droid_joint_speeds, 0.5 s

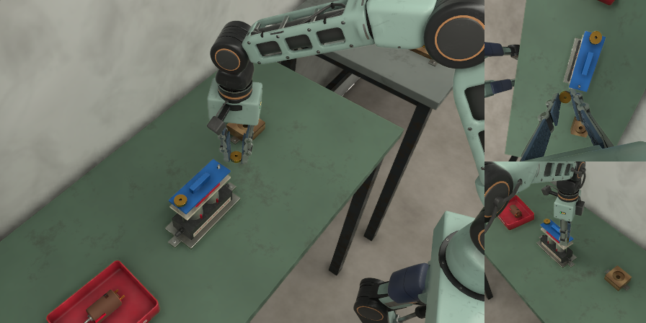R joints 24 29 20 90 -11 63 -100, 544 -87 1039, -1 0 -100, 99 16 -1, 25. Torso joints 375. Base. Camera 333 531 1841, 19 -59 -79, -95 -31 1

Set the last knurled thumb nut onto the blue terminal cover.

[0.13, 0.24, 0.34, -0.23, -0.29, 0.10, -1.54, 0.89, 0.000, 0.000, 0.000, 0.000]
